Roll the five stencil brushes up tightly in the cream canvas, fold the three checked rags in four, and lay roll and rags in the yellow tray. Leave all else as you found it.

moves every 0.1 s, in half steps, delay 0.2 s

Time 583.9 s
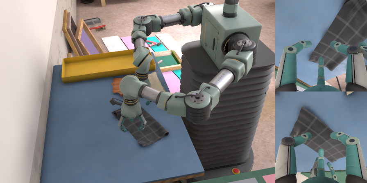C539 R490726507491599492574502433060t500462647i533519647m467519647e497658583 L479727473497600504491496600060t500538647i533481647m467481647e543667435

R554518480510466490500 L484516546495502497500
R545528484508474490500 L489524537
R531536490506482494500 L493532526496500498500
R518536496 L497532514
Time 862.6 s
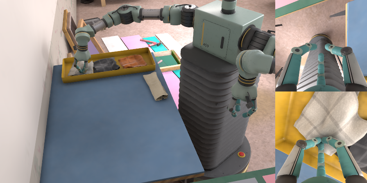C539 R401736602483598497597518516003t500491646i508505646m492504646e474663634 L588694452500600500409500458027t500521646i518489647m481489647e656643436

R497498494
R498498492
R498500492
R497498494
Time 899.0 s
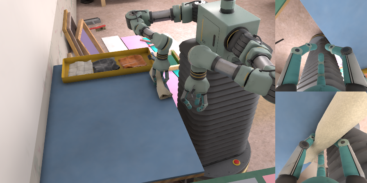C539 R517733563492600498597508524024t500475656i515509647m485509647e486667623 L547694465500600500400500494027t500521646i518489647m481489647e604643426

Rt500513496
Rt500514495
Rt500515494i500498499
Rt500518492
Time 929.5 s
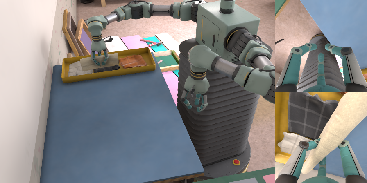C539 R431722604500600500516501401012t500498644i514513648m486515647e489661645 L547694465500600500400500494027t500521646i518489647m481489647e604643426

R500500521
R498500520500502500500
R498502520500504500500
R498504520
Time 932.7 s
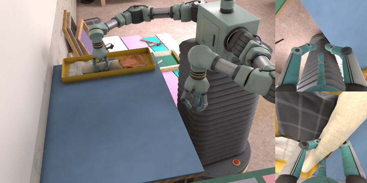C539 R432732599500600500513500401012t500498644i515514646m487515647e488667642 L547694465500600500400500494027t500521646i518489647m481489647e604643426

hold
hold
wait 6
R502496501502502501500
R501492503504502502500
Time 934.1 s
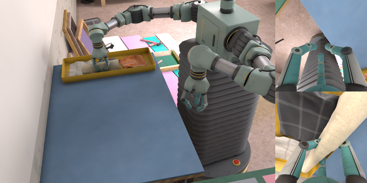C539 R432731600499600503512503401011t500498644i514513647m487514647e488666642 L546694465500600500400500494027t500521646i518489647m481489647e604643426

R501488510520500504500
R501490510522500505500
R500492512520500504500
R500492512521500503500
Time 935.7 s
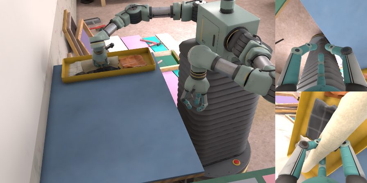C539 R430727608492586551510552415011t500498644i514513647m487514647e485659626 L547694465500600500400500494027t500521646i518489647m481489647e604643426

R505512491
R505510487
R507506483
R505504482
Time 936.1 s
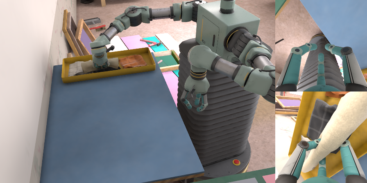C539 R430729608490581558509558419011t500498644i514513647m487514647e485660621 L547694465500600500400500494027t500521646i518489647m481489647e604643426

R506502485
R505502487
R504500489i501493500m497493500
R504500493i501490500m497491499
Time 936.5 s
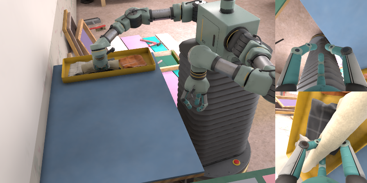C539 R431731605490581558509559419011t500498644i514514647m487514647e485662618 L547694465500600500400500494027t500521646i518489647m481489647e604643426

Ri499489499m498490498
Ri497487498m500489497
Ri495486497m501488497
Ri494486496m503488497
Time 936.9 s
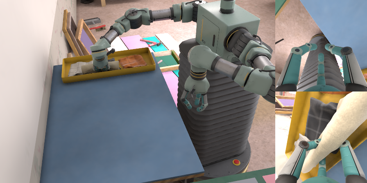C539 R431731603490581558509559419012t500499644i514514647m486514647e485662617 L547694465500600500400500494027t500521646i518489647m481489647e604643426

hold
hold
hold
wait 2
R501498503
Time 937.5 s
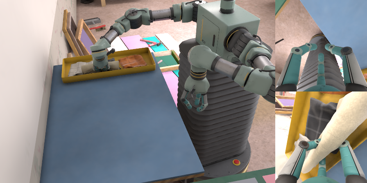C539 R431731603490581558509558419011t500498644i514514647m487514646e485662617 L547694465500600500400500494027t500521646i518489647m481489647e604643426

hold
hold
hold
hold
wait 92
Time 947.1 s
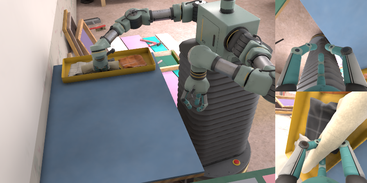C539 R431731603490581558509558419011t500498644i514514647m487514646e485662617 L547694465500600500400500494027t500521646i518489647m481489647e604643426

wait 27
R504492502
R504488502
R503480504
R503474504
R503466504
R505464503
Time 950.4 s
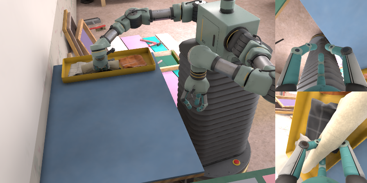C539 R431730603490581558509558419011t500498644i514514647m487514646e485661617 L546694465500600500400500494027t500521646i518489647m481489647e604643426

R509464505503500499500
R513466505
R517468507
R520470509502502501500
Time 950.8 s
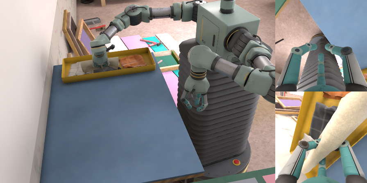C539 R432724604490581558509559420011t500498644i514514647m487514646e485657618 L547694465500600500400500494027t500521646i518489647m481489647e604643426

R525478513
R530484516504500500500
R532490517504500500500
R532494517
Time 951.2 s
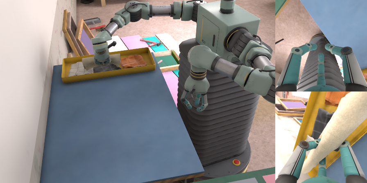C539 R435719605490580559509560420011t500498644i514514647m487514646e485653621 L547694465500600500400500494027t500521646i518489647m481489647e604643426

R532496517502500501500
R532496517502500501500
R533496518504500500500
R533496518
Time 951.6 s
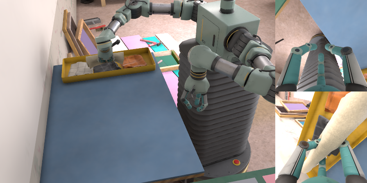C539 R440718607490579561509562422011t500498644i514514647m487514646e486651626 L547694465500600500400500494027t500521646i518489647m481489647e604643426

R532498517504502500500
R532498517
R528500515504500500500e502490505
R524500515506500501500e502488501
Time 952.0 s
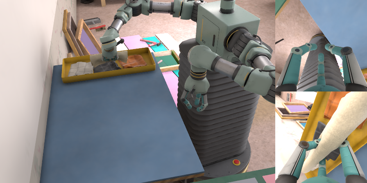C539 R445718610490577563509564423011t500498644i514514647m487514646e486649631 L547694465500600500400500494027t500521646i518489647m481489647e604643426

R516502513e499492493
R513502509504500500500
hold
hold
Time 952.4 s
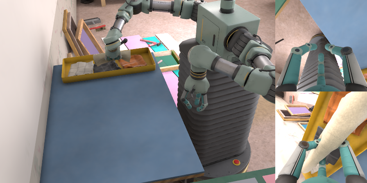C539 R450719613490575565508566425011t500498644i514514647m487514646e487647632 L547694465500600500400500494027t500521646i518489647m481489647e604643426

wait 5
R501496503499500502500
hold
hold
hold
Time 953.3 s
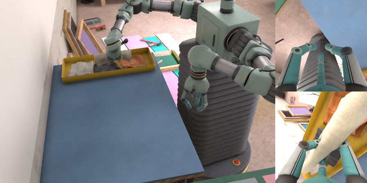C539 R450719613490574566509567426011t500498644i513514647m487514646e487647632 L547694465500600500400500494027t500521646i518489647m481489647e604643426

hold
hold
hold
R504498502
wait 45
R502500501
R502502501
R502506501
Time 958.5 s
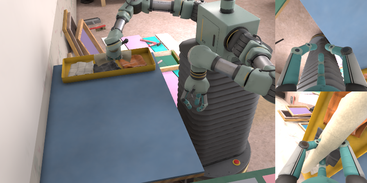C539 R450719614489574566508567426011t500498644i513514647m487514646e487647632 L547694465500600500400500494027t500521646i518489647m481489647e604643426

R501510503
R501512503
R501514503
R501516503
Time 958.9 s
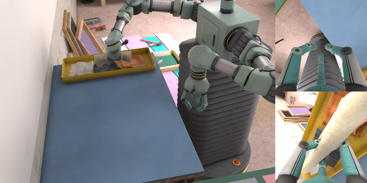C539 R450721614489574566508567426011t500498644i513514647m487514646e487648632 L547694465500600500400500494027t500521646i518489647m481489647e604643426

R502516501
R502516501
R501514498
R503514495
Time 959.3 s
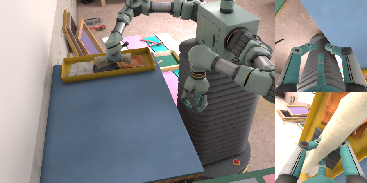C539 R450724614489574566508567426011t500498644i513514647m487514646e486650632 L547694465500600500400500494027t500521646i518489647m481489647e604643426

R505512491
R504510489
R505506487
R504506484
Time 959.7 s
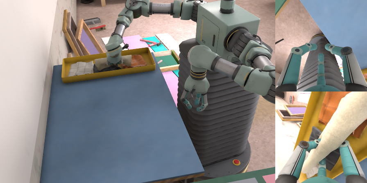C539 R450727612489574566508567426011t500498644i513514647m487514646e486653631 L547694465500600500400500494027t500521646i518489647m481489647e604643426

R506504485
R505506487
R505506487
R504506489
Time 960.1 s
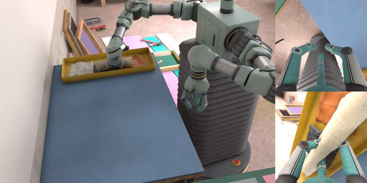C539 R451729609489574566508567426011t500498644i513514647m487514646e486654628 L547694465500600500400500494027t500521646i518489647m481489647e604643426

R503504490
R503502495
R502502496
hold
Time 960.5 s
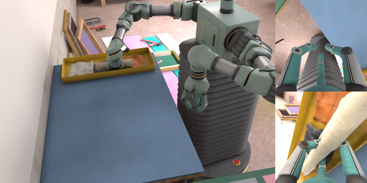C539 R451730607489574566508567426011t500498644i513514647m487514646e485655626 L547694465500600500400500494027t500521646i518489647m481489647e604643426

hold
R502498501
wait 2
Rt500483502i504498499m496498500
R501500503500498500500t500468502i513502499m488502500
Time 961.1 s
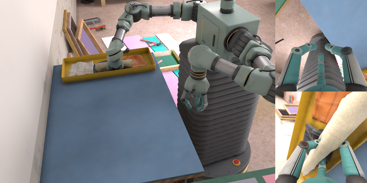C539 R451731607489574566508567426011t500498644i513514647m487514646e485656625 L547694465500600500400500494027t500521646i518489647m481489647e604643426

Rt500460501i523507499m477507500
R503500504498500499500t500464499i529512498m469512498
Rt500474500i525513499m467515497
R504500502t500484501i518511500m478512499
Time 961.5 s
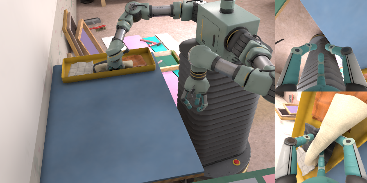C539 R451731607489574566509567426053t500463646i529517646m471517647e485656625 L547694465500600500400500494027t500521646i518489647m481489647e604643426

R501500503497500501500i509506501m492506501
R502500501496500500500i504504501m501501502
R502500501494500499500i502503500
R502500501492500498500m503499500
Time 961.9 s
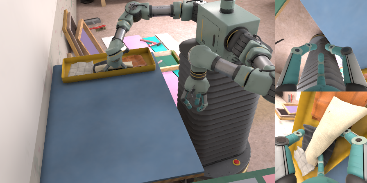C539 R451731607489575565509566425101t500442646i550527647m447530646e485656626 L547694465500600500400500494027t500521646i518489647m481489647e604643426

R502500501489500499500i501502500
R502498501489500499500i501502500m501500500
R502498501488500498500
R502498501488500498500
